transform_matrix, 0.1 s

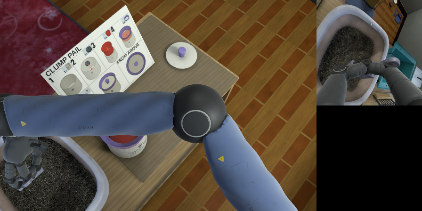R 823 161 251, -36 33 -87, -46 75 48, 0, tips 0 -4 165, 15 -26 117, -15 31 178. Base. Camera 444 -28 1173, 30 -26 -92, -65 -76 0
matrix: -0.812 -0.459 -0.360 0.823 -0.572 0.750 0.332 0.161 0.117 0.476 -0.872 0.251; gripper: 0.000; thumb: 0.000 -0.004 0.165; index: 0.015 -0.026 0.117; middle: -0.015 0.031 0.178
base: 0.000 0.000 0.000

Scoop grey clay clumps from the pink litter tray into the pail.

matrix: -0.782 -0.379 -0.495 0.832 -0.567 0.762 0.312 0.164 0.259 0.524 -0.811 0.265; thumb: 0.000 0.003 0.162; index: 0.015 -0.025 0.120; middle: -0.015 0.014 0.173
